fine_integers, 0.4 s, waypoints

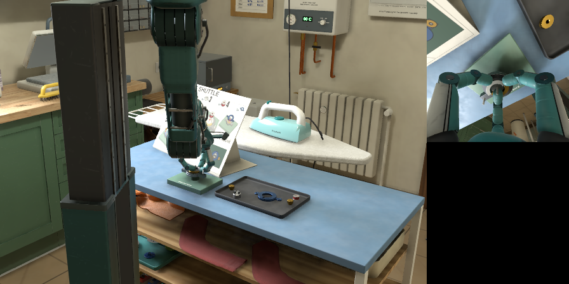R 49 465 50, -1 0 -100, -16 -99 0, 22, tips 0 -20 136, 16 9 136, -18 10 136. Base. Camera 307 -1081 691, -13 94 -32, 99 14 1
4861,46534,4974,-31276,2540,217,2208,0,-1953,13570,1567,905,13593,-1767,1020,13616,0,0,0

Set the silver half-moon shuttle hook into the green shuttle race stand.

4854,46546,4945,-31272,2542,207,2971,0,-2252,13568,1851,1074,13597,-2031,1178,13609,-10,0,3
